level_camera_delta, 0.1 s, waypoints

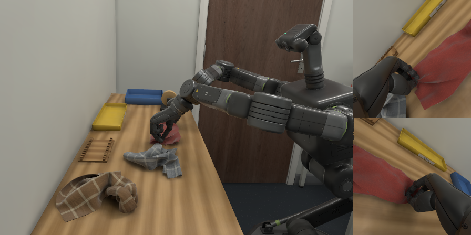R 12 412 1171, -2 100 0, -98 -2 20, 0, tips 18 46 122, 26 55 125, 3 48 121, -10 43 56, -22 42 51. L -35 412 973, -2 100 1, 98 2 -20, 0, tips 18 -45 122, 27 -53 126, 5 -44 121, -10 -43 56, -22 -42 51. Base. Camera 1231, 2 32 95, 100 -6 0

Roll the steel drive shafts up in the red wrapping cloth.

R496481504501499500500t502525486i495485493m502493496r500499500l500500500 L498482501499499500500t501473485i491519491m500507496r500500500l501500501 B501499500
